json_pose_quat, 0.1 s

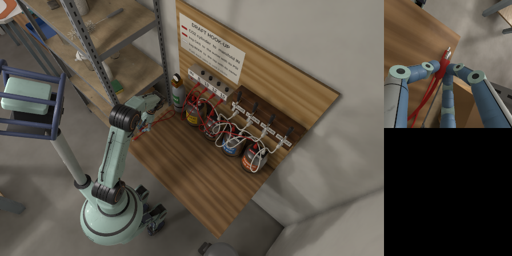R 332 228 139, -51 18 -84, 4 98 19, 6, tips 0 -23 145, 5 1 147, -4 2 146. Base. Camera 4 -505 1444, 36 33 -87, 68 -74 0
{"arm": {"position": [0.332, 0.228, 0.139], "rotation": [0.265, 0.006, -0.959, -0.098], "gripper": 0.006, "thumb": [0.000, -0.023, 0.145], "index": [0.005, 0.001, 0.147], "middle": [-0.004, 0.002, 0.146]}, "base": [0.000, 0.000, 0.000]}

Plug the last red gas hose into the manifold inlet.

{"arm": {"position": [0.356, 0.224, 0.193], "rotation": [0.251, 0.026, -0.956, -0.150], "gripper": 0.037, "thumb": [0.000, 0.006, 0.129], "index": [-0.033, -0.019, 0.108], "middle": [0.032, -0.018, 0.109]}}
